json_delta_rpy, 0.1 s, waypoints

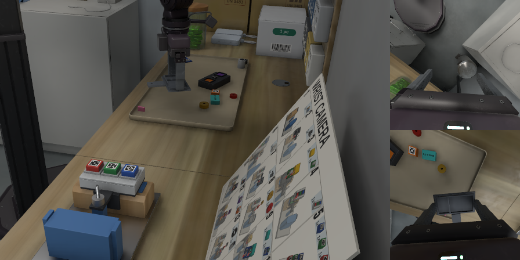R 251 -431 865, 1 0 -100, -25 -97 0, 92. L 410 422 975, 0 0 -100, 0 100 0, 110. Base. Camera -192 -1334 1251, 43 77 -47, 88 -47 3

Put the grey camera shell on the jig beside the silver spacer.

{"right": {"position": {"x": -43.3, "y": -47.0, "z": 6.6}, "rotation": {"roll": 0.1, "pitch": 0.1, "yaw": -15.0}, "grip": 0.75}, "left": {"position": {"x": -0.1, "y": 0.6, "z": 0.2}}, "base": {"forward": 0.2, "left": 0.1, "turn_left": 0.0}}
